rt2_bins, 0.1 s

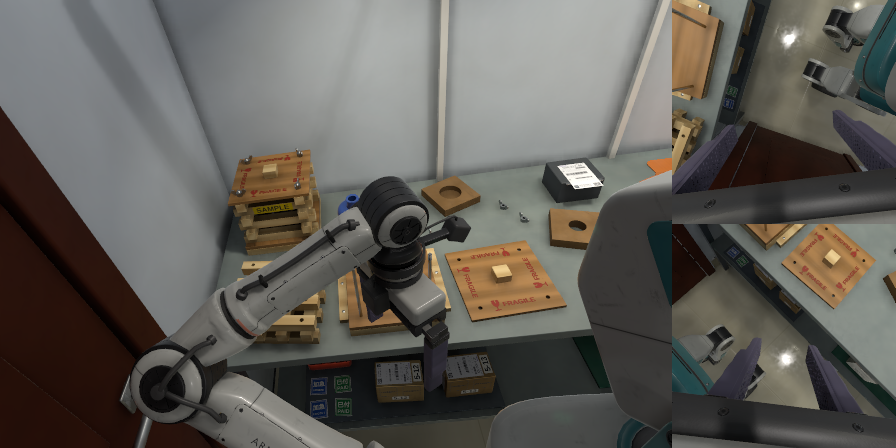R 305 -135 273, 30 25 -92, 64 -77 1, 60. L 269 240 296, 0 0 -100, -85 -53 0, 128. Base. Camera -74 254 846, 75 11 -66, 2 -99 -14

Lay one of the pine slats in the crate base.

0 128 128 128 128 128 128 135 128 128 128 128 128 128 0 150 128 134
